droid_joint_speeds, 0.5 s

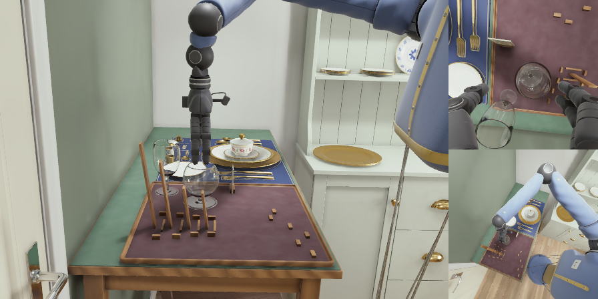R joints 106 21 -115 105 -69 10 68, 723 -31 166, -1 -1 -100, -24 97 -1, 134, tips 0 -79 177, 15 78 178, -15 77 178. Torso joints 893. Base. Camera 474 1110 510, 15 -95 -28, -99 -16 3

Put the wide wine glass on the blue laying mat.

[-0.03, -0.06, 0.02, 0.00, 0.01, -0.03, 0.16, 0.12, 0.000, 0.000, 0.000, 0.000, 0.000, 0.000, 0.000, 0.000, 0.000, -0.007, 0.000, 0.000, -0.002]
